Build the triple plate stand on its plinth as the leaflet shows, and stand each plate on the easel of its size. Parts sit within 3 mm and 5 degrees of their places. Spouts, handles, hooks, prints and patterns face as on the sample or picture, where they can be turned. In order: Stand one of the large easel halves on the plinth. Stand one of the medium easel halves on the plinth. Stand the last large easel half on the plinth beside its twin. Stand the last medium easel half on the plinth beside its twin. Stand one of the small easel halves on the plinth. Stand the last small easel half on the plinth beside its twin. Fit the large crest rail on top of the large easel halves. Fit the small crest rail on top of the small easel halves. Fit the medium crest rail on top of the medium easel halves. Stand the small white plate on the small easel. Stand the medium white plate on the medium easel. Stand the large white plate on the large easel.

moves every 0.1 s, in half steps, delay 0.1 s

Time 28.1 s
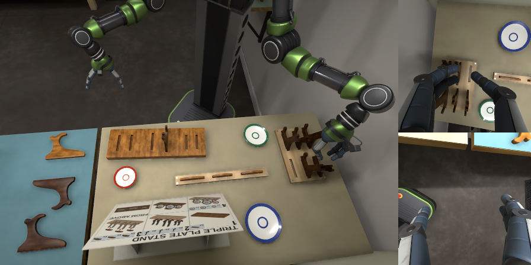C563 R395701414482594472404477482126t500425646i512574647m488574647e451636485 L617670317514593467402510486022t500520646i512481647m488481647e576630407

L527622498
L509600501
L501574502
L499544503
hold
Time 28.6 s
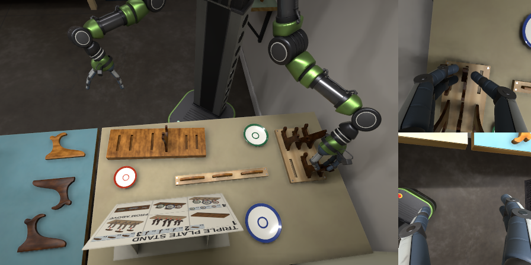C563 R395701414482594472404477482126t500425646i512574647m488574647e451636485 L624693316515593468402510485022t500520646i512481647m488481647e580628404

hold
hold
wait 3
L497496503
L495496504
hold
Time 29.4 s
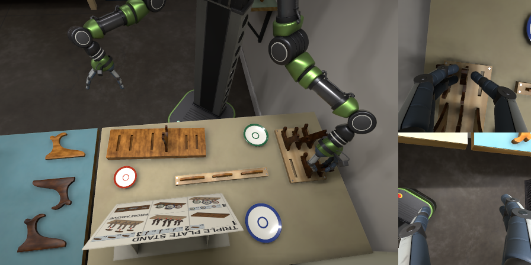C563 R395701414482594472404477482126t500425646i512574647m488574647e451636485 L624695316515593467402511485022t500520646i512481647m488481647e580628404

hold
hold
hold
L500496504499498498500t500494500i500506500m500506500
L500496506
Lt500494500i500506500m500506500
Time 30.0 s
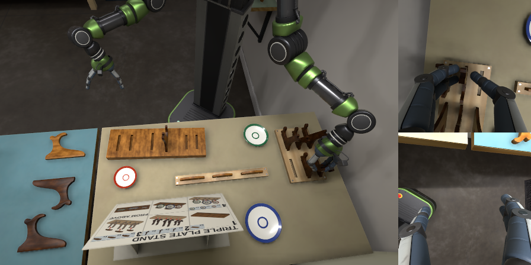C563 R395701414482594472404477482126t500425646i512574647m488574647e451636485 L623695316516593467402511485017t500518646i512483647m488484647e580628405

Lt500494500i500506500m500506500
Lt500494500i500506500m500506500
Lt500494499i500506499m500506499
Lt500493497i500506498m500506498
Lt500481490i500514493m500514493
Lt500471482i500523488m500523488
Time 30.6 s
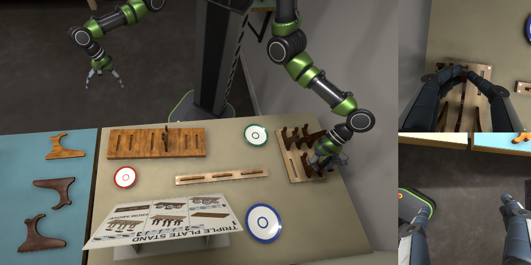C563 R395701414482594472404477482126t500425646i512574647m488574647e451636485 L623695317516593467402511484006t500512647i512489648m488489648e579628405

L499494503t500469480i500525486m500525486
L499478503i500525486m500526486
L497458503
L481430505
L459408505498502501500
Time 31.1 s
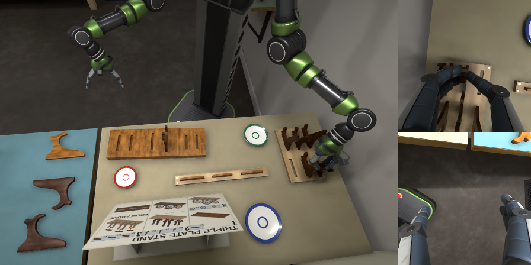C563 R395701414482594472404477482126t500425646i512574647m488574647e451636485 L623693317516593467402511484003t500510645i512490647m488490647e579629406

L424400508498504501500
L394404508
L369418511499506503500
L356430510499506503500
L350442510499506503500
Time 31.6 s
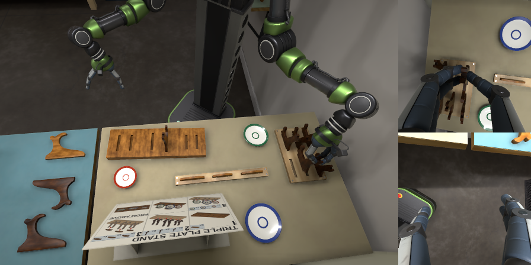C563 R395701414482594472404477482126t500425646i512574647m488574647e451636485 L609675317515593466402511486003t500510645i512490647m488490647e571632411

L348450511498506501500
L346456512499506503500
L344462512499508503500
L344464512
L342466513499506503500
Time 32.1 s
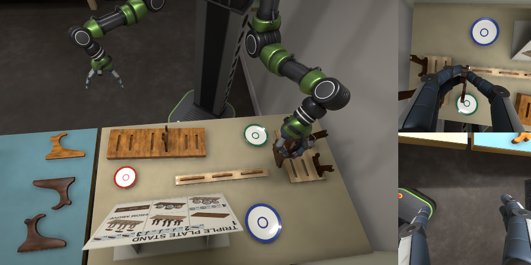C563 R395701414482594472404477482126t500425646i512574647m488574647e451636485 L578665319513593465401510490003t500510645i512490647m488490647e561635419

L342468513497506503500
L343468515
L344468517
L343468519498504501500
L343470521t500471482i500526486m500526485
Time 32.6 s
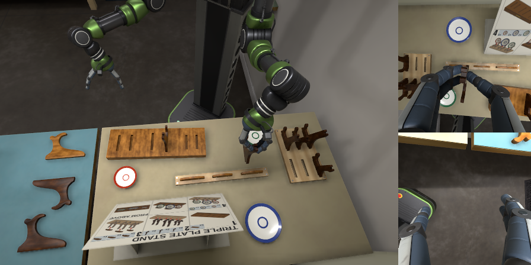C563 R395701414482594472404477482126t500425646i512574647m488574647e451636485 L546659321511592464401510493003t500510645i512490647m488490647e555636423

L344470523
L345470525
L343470526
L344470527
L344472527
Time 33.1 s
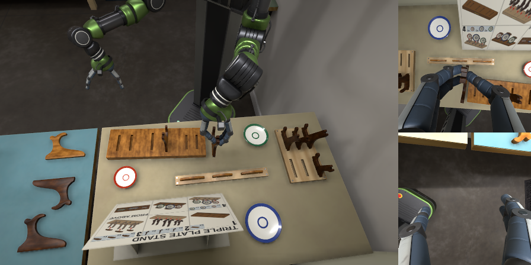C563 R395701414482594472404477482126t500425646i512574647m488574647e451636485 L515653325511592463401510494003t500510645i512490647m488490647e550636421

L344472529
L345472531501500502500
L344474534
L344478534500498500500
L344488534
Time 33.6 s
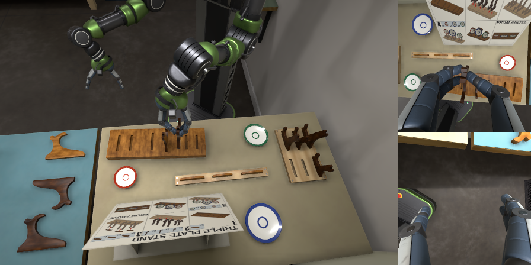C563 R395701414482594472404477482126t500425646i512574647m488574647e451636485 L483648330511592463401510494003t500510645i512490647m488490647e539633415

L345498536502498499500
L348518534
L352538533503498501500
L366566530
L381590526500498500500
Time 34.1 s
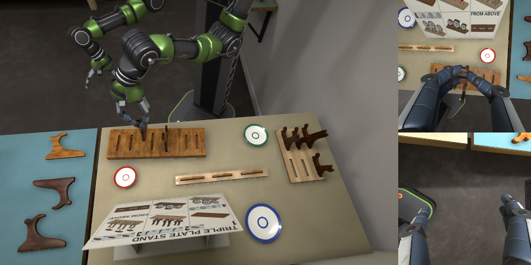C563 R395701414482594472404477482126t500425646i512574647m488574647e451636485 L452649336513593464401511493003t500510645i512490647m488490647e523628410

L406616523
L429632516
L455638511
L475634507
L491610504
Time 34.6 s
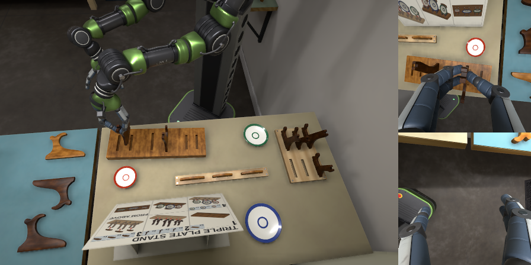C563 R395701414482594472404477482126t500425646i512574647m488574647e451636485 L432671340514592465401512492003t500510645i512490647m488490647e514623409

L501580502
L503546501
hold
hold
hold
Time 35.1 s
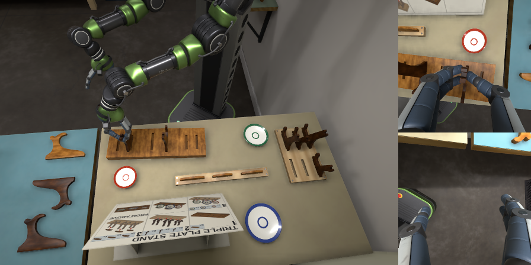C563 R395701414482594472404477482126t500425646i512574647m488574647e451636485 L430687341514593465401511492003t500510645i512490647m488490647e512622409

Lt500472483m500527485
hold
hold
hold
L504498500
L506498500
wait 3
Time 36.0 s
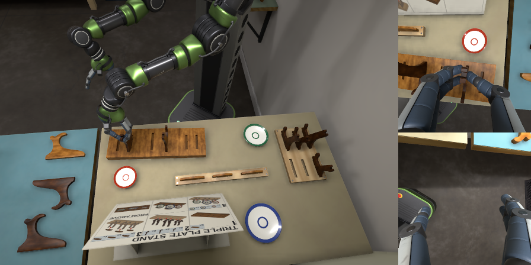C563 R395701414482594472404477482126t500425646i512574647m488574647e451636485 L431687341513593465401511492003t500510645i512490647m488490647e513623409

hold
L502502506
L504506509
hold
hold
L501502504
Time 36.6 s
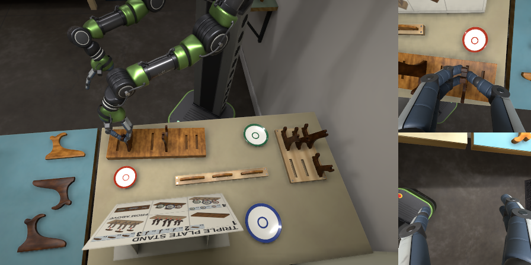C563 R395701414482594472404477482126t500425646i512574647m488574647e451636485 L431688341513593465401511492003t500510645i512490647m488490647e513623409

L501504504
L503506503
L503506501
L503506503
L503506503
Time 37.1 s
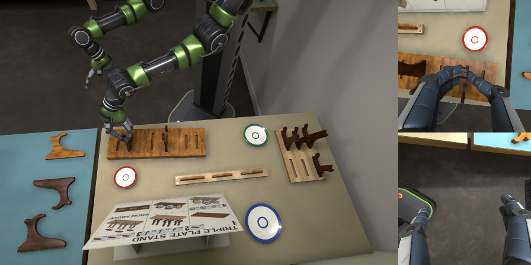C563 R395701414482594472404477482126t500425646i512574647m488574647e451636485 L431689342513593464401511492003t500510645i512490647m488490647e513623410

hold
L503506503
hold
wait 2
L504510505503498501500
L505518507504498500500
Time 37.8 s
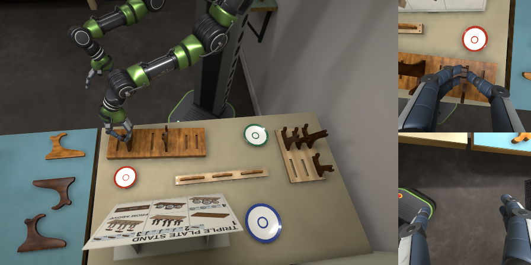C563 R395701414482594472404477482126t500425646i512574647m488574647e451636485 L431689342513592464401511492003t500510645i512490647m488490647e513623409

L507528508506498500500
L510538509
L512544508
L515548511t500470481i500525487m500525487
L516548513
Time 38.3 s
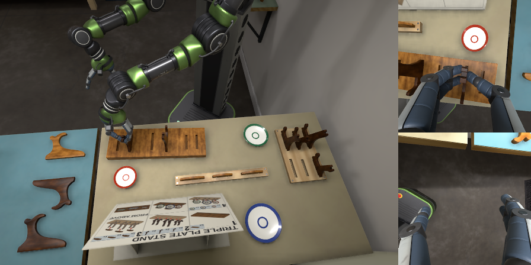C563 R395701414482594472404477482126t500425646i512574647m488574647e451636485 L430691341513593465401510491002t500510645i512490646m488490646e512622409

L515546516
L507518508
L508512505
L508510503
hold
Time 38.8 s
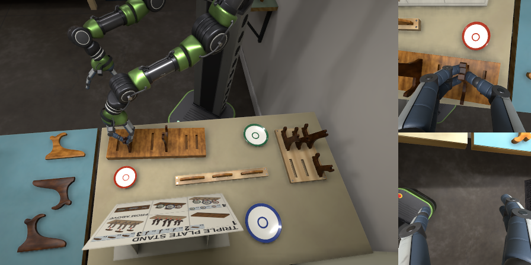C563 R395701414482594472404477482126t500425646i512574647m488574647e451636485 L431694342513593466401511491002t500508643i512488647m488489647e512622408

hold
hold
L505518518
L504526526
L507536529
L511544528
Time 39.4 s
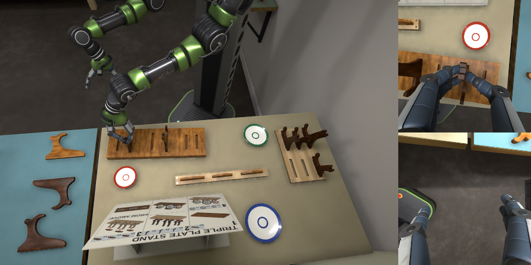C563 R395701414482594472404477482126t500425646i512574647m488574647e451636485 L431694342513593466401511491002t500508643i512488647m488489647e512622409

L514550525
L514548520
L511530513t500474484
L509520507
L507514506
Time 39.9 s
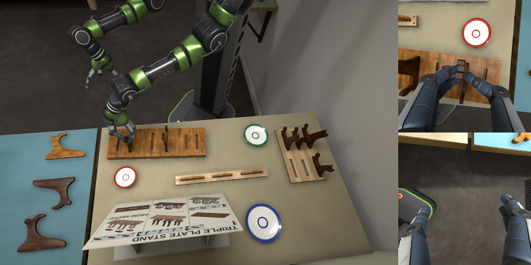C563 R395701414482594472404477482126t500425646i512574647m488574647e451636485 L431696344513593465401510491002t500507642i512487647m488488647e512622409

hold
L507514508
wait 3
L501514508
L497514508
L496514506
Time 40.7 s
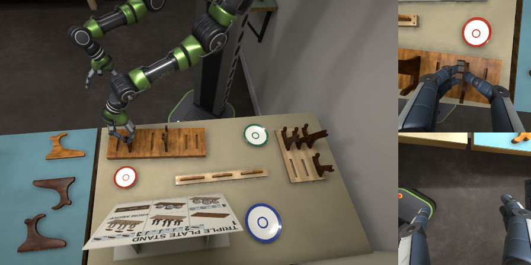C563 R395701414482594472404477482126t500425646i512574647m488574647e451636485 L431696344513593466401511491002t500507642i512487647m488487647e512622409

L498514507
hold
hold
hold
hold
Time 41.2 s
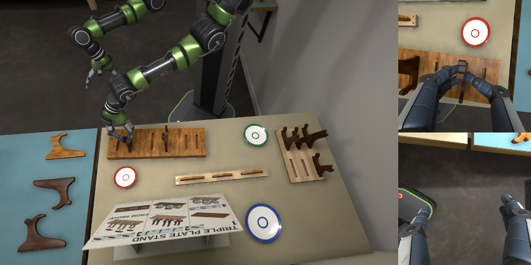C563 R395701414482594472404477482126t500425646i512574647m488574647e451636485 L430696344514593466401511491002t500507642i512487647m488487647e511621409

L503506503t500486493i500515494m500515494
L504500500t500499500i500501500m500501500
L504498500t500501500i500499500m500499500
Lt500503500i500498500m500498500
Lt500503499i500497499m500497499
Lt500508501i500494499m500494499
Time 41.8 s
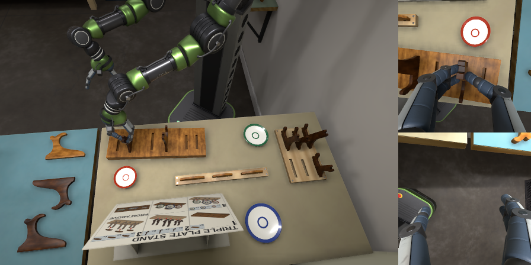C563 R395701414482594472404477482126t500425646i512574647m488574647e451636485 L430696344514593467401512491008t500509643i512484648m488484648e511621409

Lt500509502i500495499m500496499
Li500498500
Lt500504502
L503496501t500502501i500501500
L502482499m500501500
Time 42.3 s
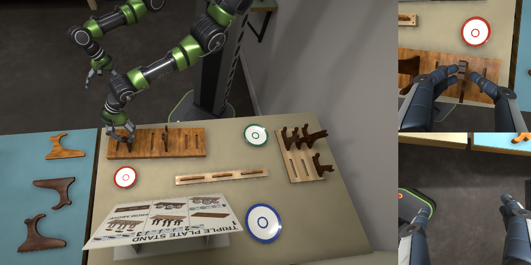C563 R395701414482594472404477482126t500425646i512574647m488574647e451636485 L430696344514593467401511491021t500519645i512480647m488480647e511622409

L504460500
L513430501
L530406501498498501500
L563396502496498500500
L595396502493496498500
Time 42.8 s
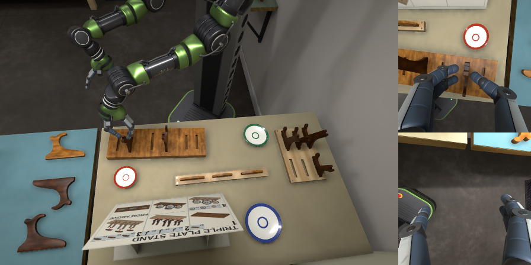C563 R395701414482594472404477482126t500425646i512574647m488574647e451636485 L432685344513593467401511491021t500519645i512481647m488481647e514624410

L627414503492496497500
L647432504492494495500
L660452503491494493500
L663466502489494494500
L665478501489494494500
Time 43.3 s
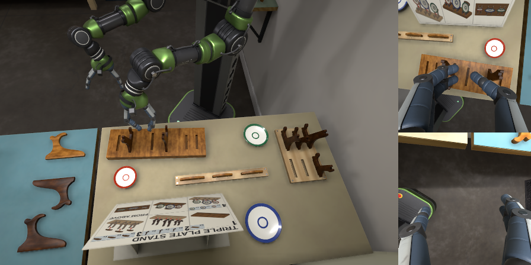C563 R395701414482594472404477482126t500425646i512574647m488574647e451636485 L457670344516591462402512488021t500519645i512481647m488481647e531632419

L666486503489494494500
L668494502489494494500
L666498503489494494500
L666502503490494495500
L664504504490494495500
